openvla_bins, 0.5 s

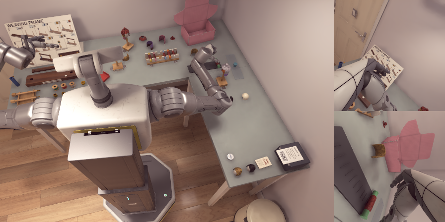R 332 -376 1501, 72 22 66, -19 -86 48, 62, tips 10 -3 134, 16 104 135, 7 47 80, -11 44 71. L -607 -357 1123, 56 -37 74, 82 39 -42, 104, tips 9 10 133, 25 -112 135, 6 -113 135, -11 -113 131. Base. Camera 1954, -1 -53 -85

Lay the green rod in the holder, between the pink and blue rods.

138 138 141 127 126 129 152 128 128 128 128 128 128 128 128 128 128 128 128 128 128 128 128 128 128 255 128 128 128 128 128 128 128 128 128 128 128 128 128 128 128
